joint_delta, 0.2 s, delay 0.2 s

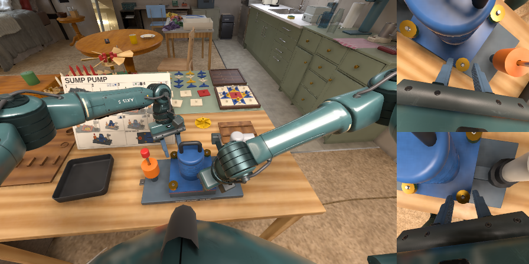R joints 93 31 -116 129 -126 67 -93, 360 -68 92, 32 13 -94, 37 -93 0, 40. L joints 85 15 -101 66 -70 83 69, 486 54 93, -32 -13 -94, -37 93 0, 40. Torso joints 438. Base. Camera 111 -6 549, 71 -6 -70, -8 -100 0

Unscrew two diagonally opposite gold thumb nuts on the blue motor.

R486497492493481496505500 L490497497492495492494500 B500500500
